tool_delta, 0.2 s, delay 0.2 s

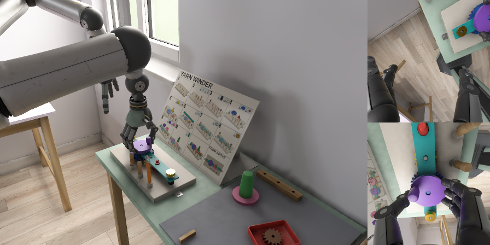R -159 550 868, -2 100 -1, -80 -2 -60, 64, tips 0 -43 145, 23 33 147, 0 39 147, -23 34 147. L -297 448 1020, 0 100 0, 9 0 -100, 126, tips 0 76 145, 23 -103 129, 0 -74 147, -23 -102 129. Base. Camera 1422, 0 47 88, 100 1 0

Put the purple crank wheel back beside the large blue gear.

R500500509500500500485t500531493i500483496m500480496r500483496 L500500500500500500500t500500500i500500500m500500500r500500500 B500500500
